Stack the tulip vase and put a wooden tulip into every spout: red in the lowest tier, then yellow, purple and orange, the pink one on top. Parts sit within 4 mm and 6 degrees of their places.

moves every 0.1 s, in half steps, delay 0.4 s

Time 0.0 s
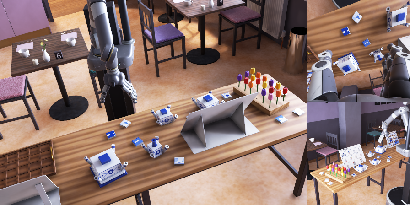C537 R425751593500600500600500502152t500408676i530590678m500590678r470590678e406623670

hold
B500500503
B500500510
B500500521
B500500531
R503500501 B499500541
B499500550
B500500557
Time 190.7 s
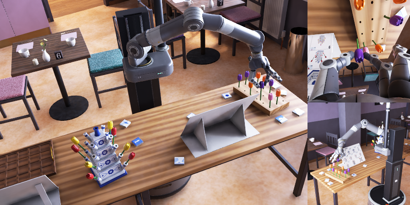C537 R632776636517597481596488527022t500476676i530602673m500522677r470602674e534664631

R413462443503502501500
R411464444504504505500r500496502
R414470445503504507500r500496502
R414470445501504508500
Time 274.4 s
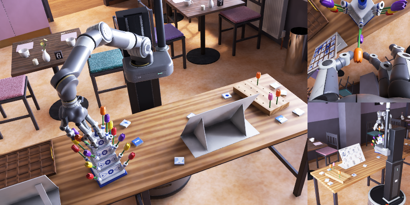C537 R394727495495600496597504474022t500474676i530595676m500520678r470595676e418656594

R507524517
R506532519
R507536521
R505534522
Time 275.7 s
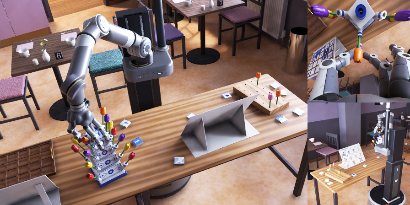C537 R397739503494600496597505474022t500474676i530595676m500520678r470595676e414650602

R500498500t500496500m500503500
R499492498t500496500m500503500
R496474486t500490500i500513493m500511500r500513493
R494458476t500493500i500520489r500517491
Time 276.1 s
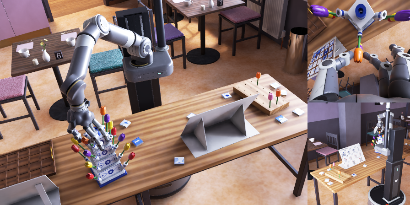C537 R397739503494600496597505474025t500473676i530595676m500522678r470595676e414650602

R501456478i500522486r500521487
R512462488i500516489r500516489
R541470511498498501500i500511491r500512490
R571478531498494501500i500507494r500508493
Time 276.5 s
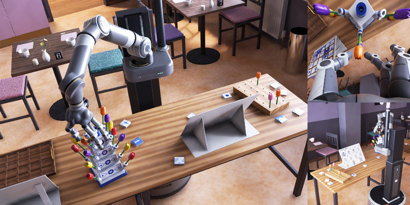C537 R396735501494600496597505474038t500467676i530601673m500528678r470601674e415650601

R590486545499490498500e520446548
R589492547499490498500i500502498r500503497e518450549
R552496530499494498500
R517498510
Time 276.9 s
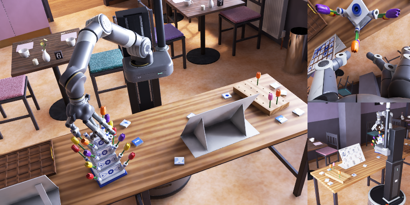C537 R402728501494600495597505475046t500464676i530621660m500533678r470620661e418649601

Ri500501500
hold
R507498506500498500500
R541498524499494498500
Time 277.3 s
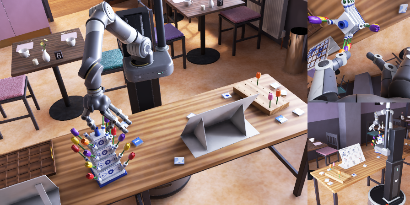C537 R417726509494600493598505481046t500464676i530624657m500534678r470624657e422638610

R579498543497488499500
R596500553497486499500
R599502556497486499500
R594506554498484496500
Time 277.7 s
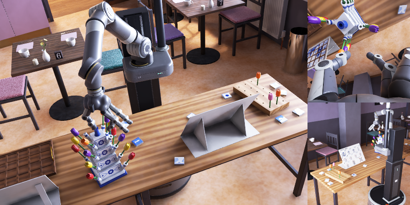C537 R418726509495600493598504482046t500464676i530625657m500534678r470624657e422638610

R592506555498484496500
R594508554497484497500e527476539
R597510555497482497500e526478537
R594512554498484496500
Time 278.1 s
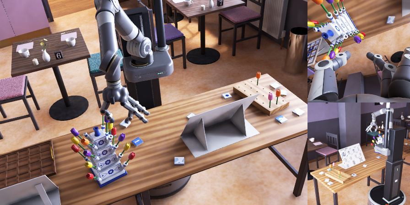C537 R439727521496599491600503493046t500464676i530625657m500534678r470624657e429630619

R592512555498484496500
R594514554497482497500
R595516556497482497500
R593518556498482496500
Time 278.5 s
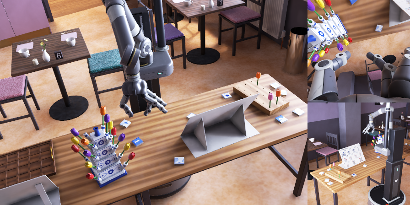C537 R460729533499599488600501506046t500464676i530625657m500534678r470624657e436624628

R592518555498482496500
R592518553498482496500
R594520554497480497500
R592522555497480497500
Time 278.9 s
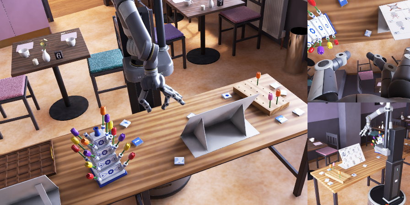C537 R481732545503599486598500518046t500464676i530625657m500534678r470624657e443620635

R592522555497482497500e512502493
R592522553498482494500e511504485
R591522551498480494500e516506480
R592524553497480497500
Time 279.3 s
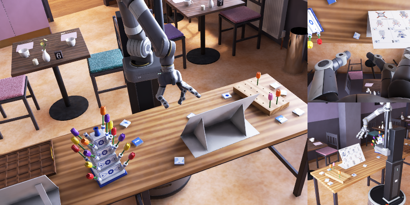C537 R502737557506599484595499533046t500464676i530625657m500534678r470624657e449618638

R592526553497482497500
R593526552498482494500
R593526552498480494500
R592526553497480497500
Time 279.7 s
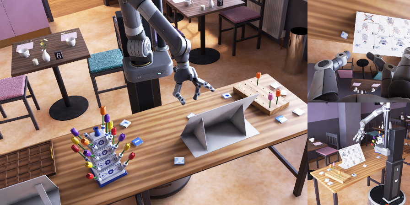C537 R522742568511598483589498546046t500464676i530625657m500534678r470624657e452619635

R592526553497480497500
R593526552498482494500
R593526550498482494500
R591526551496480495500
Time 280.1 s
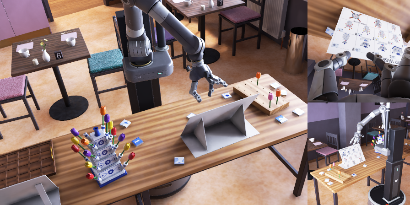C537 R543748580515597483581497558046t500464676i530625657m500534678r470624657e459622628

R591528551496482495500
R593528550497482497500
R592526548497482497500e566536477
R592528548498482494500
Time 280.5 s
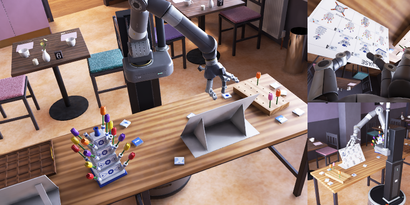C537 R563754591520597483572497569046t500464676i530625657m500534678r470624657e471626620

R592528548498482494500
R594526547496482495500
R594526547496482495500
R593528546498484494500
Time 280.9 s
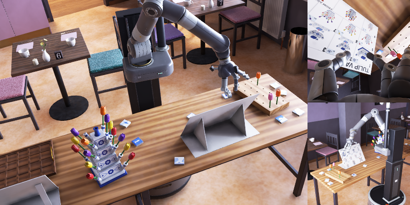C537 R584760602524596484562498578046t500464676i530625657m500534678r470624657e486634615

R592528544498484494500
R595526545496484495500
R597526544496484495500
R597526544496484495500
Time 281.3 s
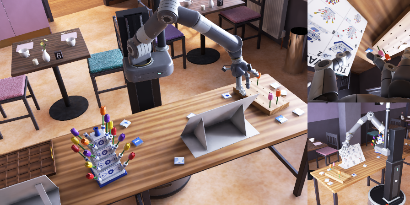C537 R602766612527595485552498585046t500464676i530625657m500534678r470624657e503643614

R596526542498486494500
R595524540498486496500
R595524540498486496500e561576526
R593526537498488494500e557578532
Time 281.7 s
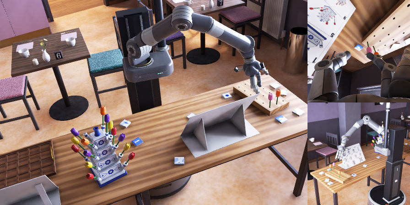C537 R623772622531594487542499591046t500464676i530625657m500534678r470624657e519655617

R585526532498492494500e554576540
R559524521498494496500
R530522509
R511512500
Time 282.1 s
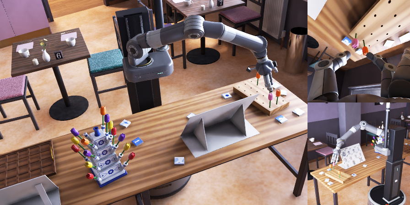C537 R647779633534594490530499595046t500464676i530625657m500534678r470624657e533671623

hold
R501498497
hold
R498502496t500504500m500495500
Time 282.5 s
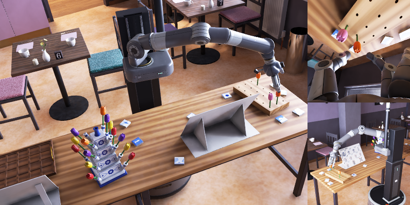C537 R658784637535593490527500596046t500464676i530625657m500534678r470624657e542684630

R500510494500502500500t500505500m500494500
R502522490
R503534492500502500500t500505500m500494500
R500540496t500505500m500494500
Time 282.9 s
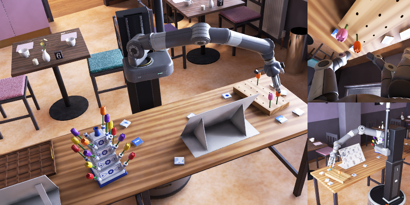C537 R658784637536593490527500596046t500464676i530625657m500533678r470624657e542685630

R498532501m500494500
R501518502t500505500m500494500
R498508501t500505500m500494500
Rm500494500
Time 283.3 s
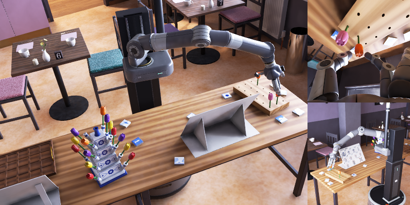C537 R659790635535593490528500596034t500469676i530625657m500526678r470624657e543688630

R500500500t500502499i500499501m500495498r500500501
R500500500t500505498i500496503m500490496r500498503
R500498500t500509497i500493506m500485494r500493506
R500492500i500493506r500493506
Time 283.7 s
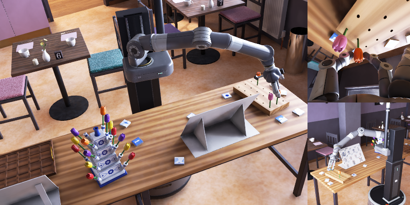C537 R659794636536593489528500596024t500474676i530625657m500521679r470624657e544691630

R500470500t500510497i500492506m500485494r500492506
R498450501i500492506r500492506
R497436499i500492506r500492506
R497436493i500492505r500492505
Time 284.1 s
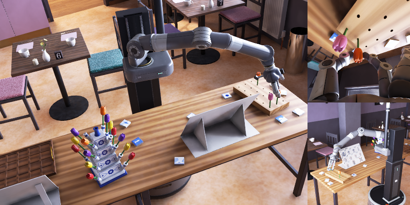C537 R659794635536593489528500596022t500474676i530620661m500520678r470621661e544691630

R488446466i500492505r500492505
R479460446i500494504r500492505
R482478458500500500500i500493504r500492505
Ri500495503r500492504
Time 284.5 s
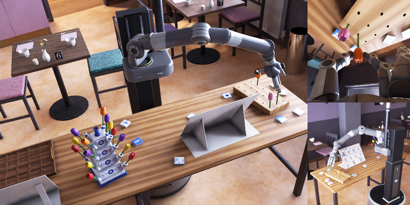C537 R658783635536593489528500596022t500474676i530611668m500519678r470612667e542685630

R501502502i500498501
Ri500498501e500506496
Rr500496502
hold
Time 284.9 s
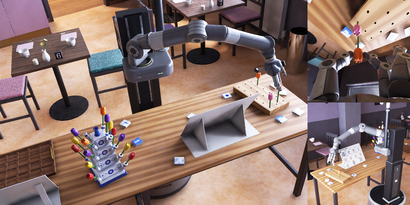C537 R655775627536593489528500596022t500474676i530602673m500519678r470602673e538678625

R496496495
R480480463
R461462427500502500500
R449452409499506503500
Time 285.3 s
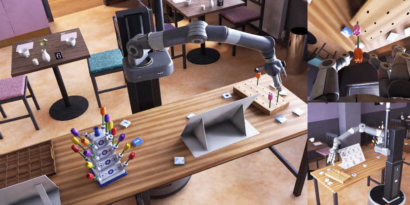C537 R655776627536593489528500596022t500474676i530600674m500519678r470596676e538679624

R445454415500510504500
R443454420500512506500
R437454422499512507500
R431454425498512505500
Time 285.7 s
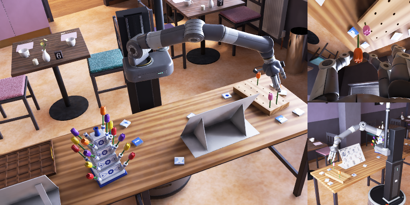C537 R650770617536593488530501596022t500474676i530600675m500519678r470594677e533675620

R427456431499512507500e446458475
R423456435499512507500e444458480
R420456438499514507500e443454487
R415458442499514507500
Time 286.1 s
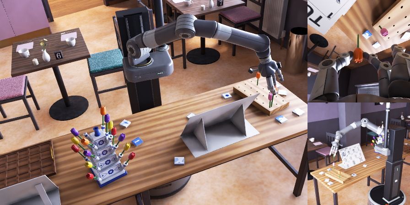C537 R636760599531594485537503593022t500474676i530600675m500519678r470594677e523665613

R414458445499514507500
R411462448499514507500
R408462452499514507500
R405464455499516509500
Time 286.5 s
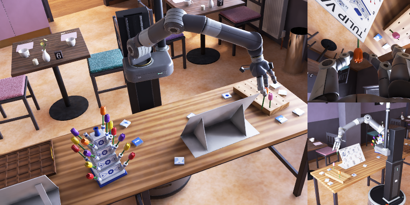C537 R619751585526595481546505589022t500474676i530600675m500519678r470594677e510654608

R404464458499516509500
R403468460499514509500
R402468463499514507500
R400470464499516507500e446466521
